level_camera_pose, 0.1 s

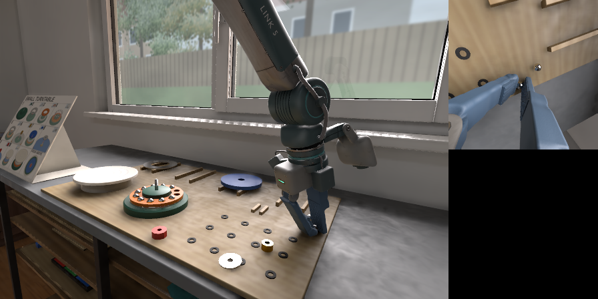R 190 231 423, 27 96 11, 88 -29 37, 11. Camera 251, 1 19 98, 100 -3 0
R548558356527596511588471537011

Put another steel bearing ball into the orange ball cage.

R547557356527596511588471537008
